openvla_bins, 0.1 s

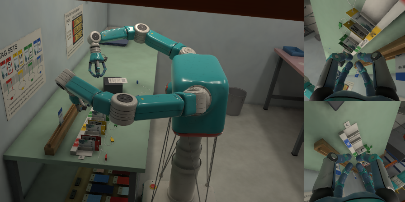R -302 -143 1573, 12 99 -6, 29 -9 -95, 19, tips 0 -19 121, 15 0 120, 0 14 120, -14 0 120. L -308 16 1304, 15 47 87, -25 87 -42, 19, tips 0 19 121, 14 0 120, 0 -14 121, -14 0 120. Base. Camera 788, 8 -88 -46

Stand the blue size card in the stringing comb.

123 130 126 124 142 126 61 128 128 128 128 128 128 128 128 128 128 128 128 123 131 122 133 121 115 61 128 128 128 128 128 128 128 128 128 128 128 128 128 128 128
